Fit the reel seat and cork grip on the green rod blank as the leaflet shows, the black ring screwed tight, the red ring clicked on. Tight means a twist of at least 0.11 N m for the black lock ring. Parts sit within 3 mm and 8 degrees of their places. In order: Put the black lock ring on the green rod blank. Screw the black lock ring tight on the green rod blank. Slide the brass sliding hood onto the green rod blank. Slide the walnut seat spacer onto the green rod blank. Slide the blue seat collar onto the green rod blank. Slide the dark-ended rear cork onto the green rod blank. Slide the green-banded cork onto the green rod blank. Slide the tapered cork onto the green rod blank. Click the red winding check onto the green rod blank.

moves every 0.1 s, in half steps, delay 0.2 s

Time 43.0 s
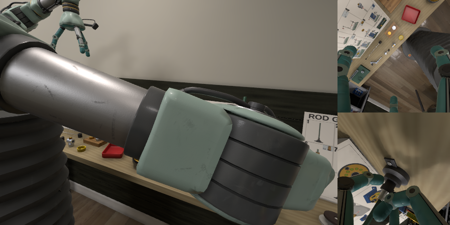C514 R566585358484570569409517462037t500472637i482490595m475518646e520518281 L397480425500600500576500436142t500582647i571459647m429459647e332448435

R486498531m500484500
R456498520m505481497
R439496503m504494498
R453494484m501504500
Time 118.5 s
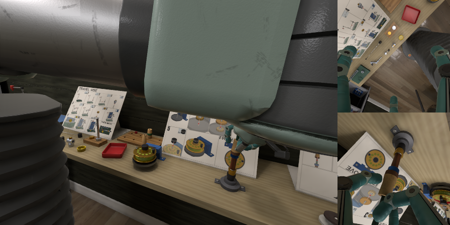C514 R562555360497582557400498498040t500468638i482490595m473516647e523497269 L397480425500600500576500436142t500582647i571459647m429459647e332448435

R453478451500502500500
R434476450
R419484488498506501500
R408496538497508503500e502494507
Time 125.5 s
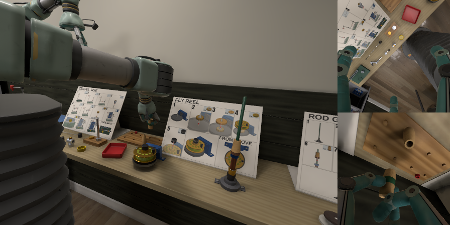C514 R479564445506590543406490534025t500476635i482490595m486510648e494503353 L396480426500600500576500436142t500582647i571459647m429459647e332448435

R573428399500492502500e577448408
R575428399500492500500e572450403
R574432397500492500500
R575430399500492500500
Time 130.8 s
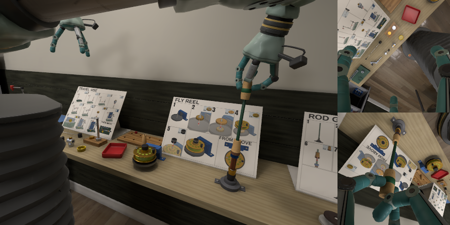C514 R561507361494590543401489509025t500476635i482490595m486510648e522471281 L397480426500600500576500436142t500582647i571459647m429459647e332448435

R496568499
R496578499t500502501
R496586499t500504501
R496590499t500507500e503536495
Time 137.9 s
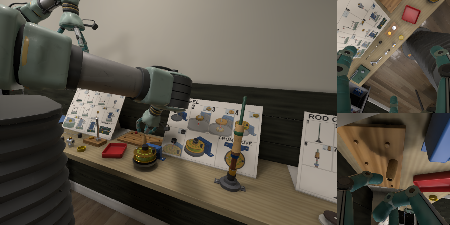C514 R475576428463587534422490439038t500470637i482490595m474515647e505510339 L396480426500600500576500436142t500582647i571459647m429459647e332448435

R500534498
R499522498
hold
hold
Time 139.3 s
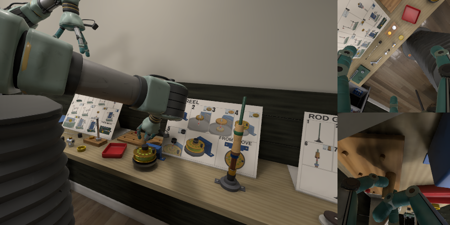C514 R475584428463587534422490439027t500481637i482490595m479512648e503515340 L396480426500600500576500436142t500582647i571459647m429459647e332448435

Rt500499500m505497499
Rm505497500
Rt500500499m504497500
Rt500500499m504496500
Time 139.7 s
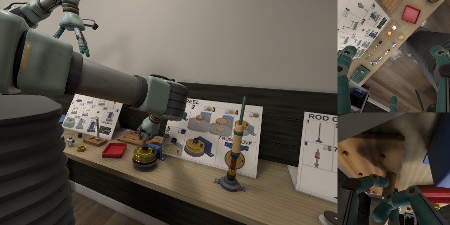C514 R475584428463587534422490439023t500482637i482490595m483510648e503515340 L396480426500600500576500436142t500582647i571459647m429459647e332448435

Rm505495498
Rt500501498
R499486498t500503498
R499468498t500504497
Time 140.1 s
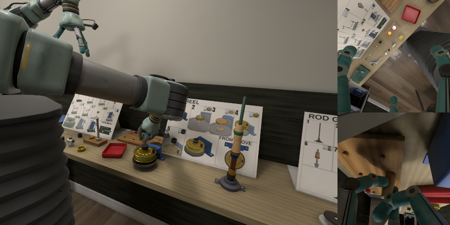C514 R475584428463587534422491439022t500480637i482490595m486509649e503515340 L396480426500600500576500436142t500582647i571459647m429459647e332448435

R499440498
R501412496
R512398486500502500500
R532392471500506502500
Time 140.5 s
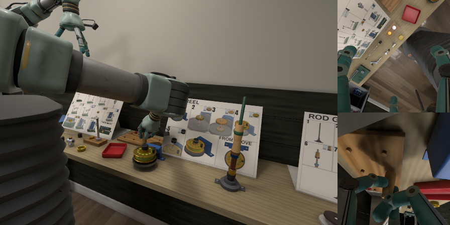C514 R475580428463587534422491439022t500480636i482490595m487509649e504513340 L396480426500600500576500436142t500582647i571459647m429459647e332448435

R553400454500510502500
R575408439500516500500
R587418427500518500500
R594422423500520500500
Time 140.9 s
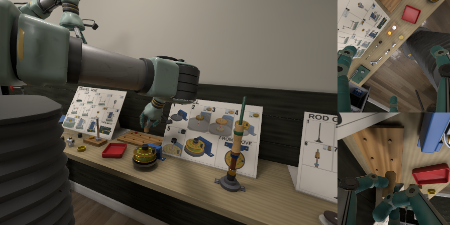C514 R479564425464587535420490441022t500480635i482490595m487509649e509503335 L396480426500600500576500436142t500582647i571459647m429459647e332448435

R594424421500520502500
R594424421500520500500
R594424421500520500500
R594424423500520500500
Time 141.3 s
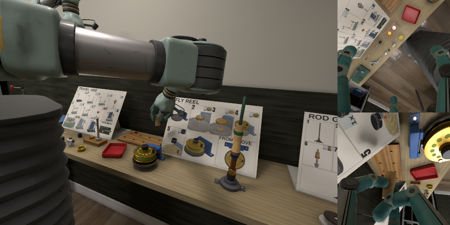C514 R494551413468586539414491450022t500480635i482490595m487509649e518495320 L397480426500600500576500436142t500582647i571459647m429459647e332448435

R594424423500520502500
R594424423498520501500
R594424423500520500500
R594424423500520500500
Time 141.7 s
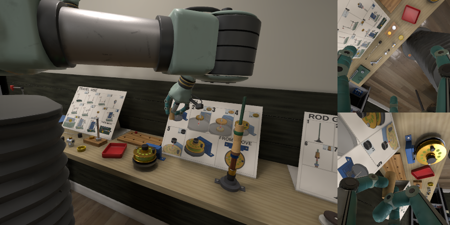C514 R510539401473586542409490460022t500480635i482490595m487509649e522489305 L397480426500600500576500436142t500582647i571459647m429459647e332448435

R594426423500520500500
R594424423500520500500
R593424425498520500500
R593424425498520500500
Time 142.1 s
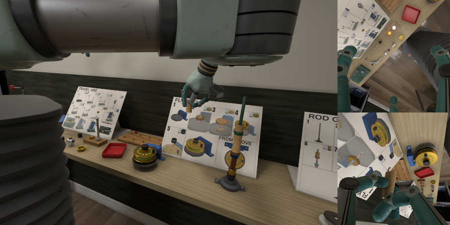C514 R526527389477586545405490471022t500480635i482490595m487509649e524483293 L397480426500600500576500436142t500582647i571459647m429459647e332448435

R591424424498520500500
R592424422500522500500e495462470
R591424424500520498500e493458478
R591426426500520498500
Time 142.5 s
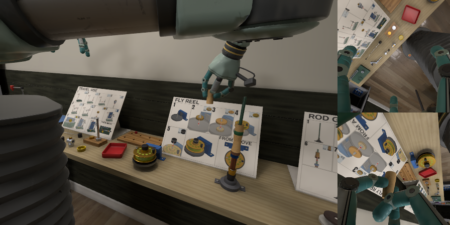C514 R542514376483587547402490483022t500480635i482490595m487509649e523477285 L397480426500600500576500436142t500582647i571459647m429459647e332448435

R578442435500518500500
R558468451500514500500
R535490470
R517500484
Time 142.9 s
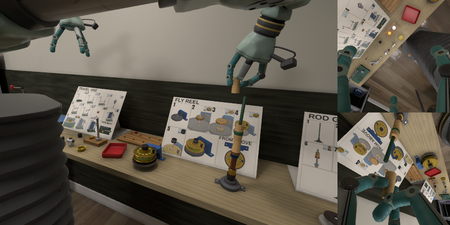C514 R557503364488586549401490494022t500480635i482490595m487509649e522471281 L397480425500600500577500436142t500582647i571459647m429459647e332448435

hold
hold
hold
hold
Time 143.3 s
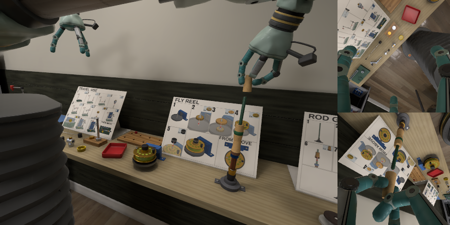C514 R562502360490586549401490497022t500480635i482490595m487509649e522470281 L397480426500600500577500436142t500582647i571459647m429459647e332448435

hold
hold
R493496502
hold
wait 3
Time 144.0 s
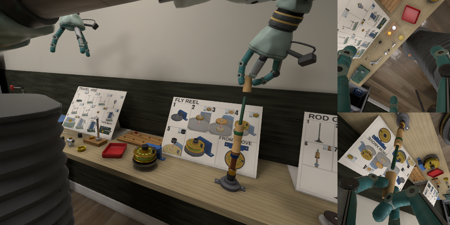C514 R562502361490586549401490497022t500480635i482490595m487509649e522470281 L397480425500600500576500436142t500582647i571459647m429459647e332448435

R496500499
R496504501
R496508501
R496510501
R496512499
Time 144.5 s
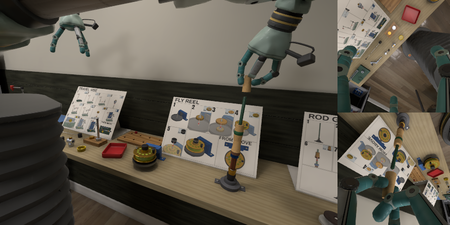C514 R562503361490586549401490497022t500480635i482490595m487509649e522470281 L397480425500600500576500436142t500582647i571459647m429459647e332448435

R496512499
R496512499500502500500
R496510499
R498510500
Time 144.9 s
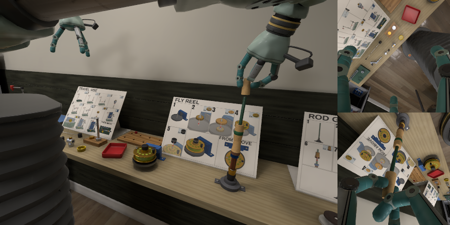C514 R562505361490586549401490497022t500480635i482490595m487509649e523472280 L397480426500600500576500436142t500582647i571459647m429459647e332448435

R498510500
R496508499
R496504499
hold
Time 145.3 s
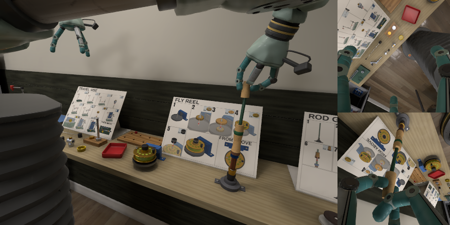C514 R562507361490586549401490498022t500480635i482490595m487509649e523473280 L397480425500600500576500436142t500582647i571459647m429459647e332448435

hold
hold
R496510499
R496526499
R496546499
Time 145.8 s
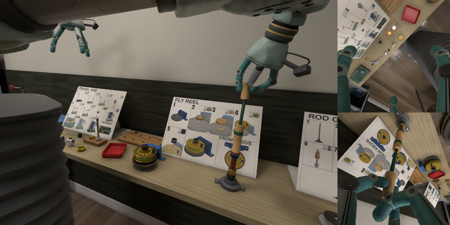C514 R562508361490586549401490498021t500481635i482490595m487509649e523473279 L397480425500600500576500436142t500582647i571459647m429459647e332448435

R496560501t500503501
R496574501t500505500
R496578501t500508499
R496566501t500510497
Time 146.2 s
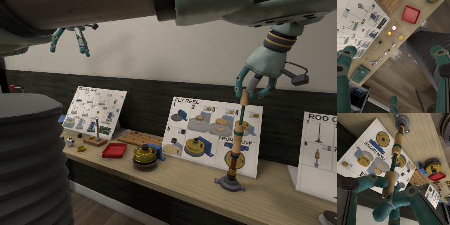C514 R562514361490587549401490498022t500480636i482490595m487509648e523477278 L397480425500600500576500436142t500582647i571459647m429459647e332448435

R494550500t500510496
R493534502t500508496
R491524502
R491514502
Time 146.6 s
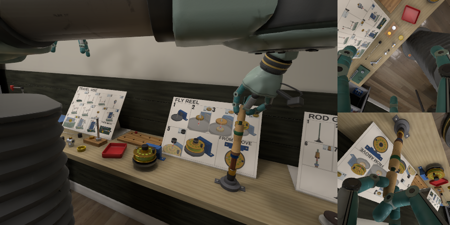C514 R562526361491586549401490498021t500482637i482490595m487511649e524482277 L397480425500600500576500436142t500582647i571459647m429459647e332448435

hold
hold
hold
hold
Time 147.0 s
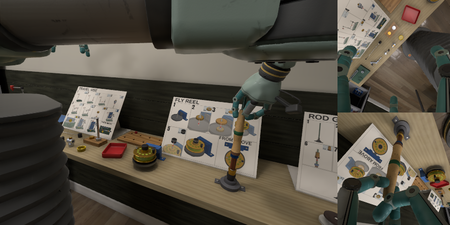C514 R562529361491586550400490499021t500482637i482490595m487511649e524484276 L397480425500600500576500436142t500582647i571459647m429459647e332448435

hold
hold
hold
hold
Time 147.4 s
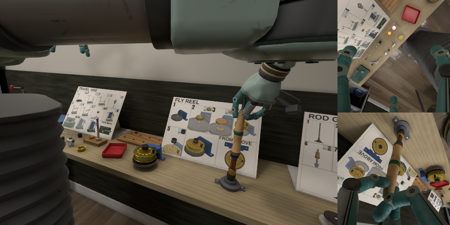C514 R562529361491586550400490499021t500483637i482490595m487511649e524484276 L397480425500600500576500436142t500582647i571459647m429459647e332448435

Rt500493502m496501500
Rt500495500m495500500
Rt500495500m494498500
Rt500495499m495500499
